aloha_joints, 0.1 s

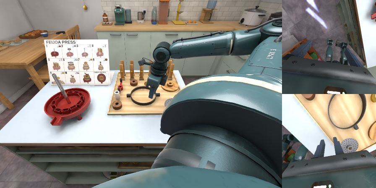R joints 35 105 -46 123 94 -68 6, 324 -434 135, 12 3 -99, 28 -96 0, 28. L joints 133 48 -109 103 -60 98 -128, 412 225 342, 0 0 -100, 0 -100 0, 110. Torso joints 377. Base. Head -50 41. Camera 84 -64 513, 49 -58 -66, -76 -65 0
[2.326, 0.838, -1.907, 1.791, -1.043, 1.706, -2.238, 1.00, 0.619, 1.836, -0.804, 2.143, 1.648, -1.191, 0.107, 0.26, 0.377, 0.000, 0.000, 0.000, -0.869, 0.717]

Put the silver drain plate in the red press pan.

[2.326, 0.839, -1.907, 1.792, -1.042, 1.706, -2.238, 1.00, 0.560, 1.722, -0.794, 2.123, 1.568, -1.258, -0.081, 0.23, 0.377, 0.000, 0.000, 0.000, -0.867, 0.717]
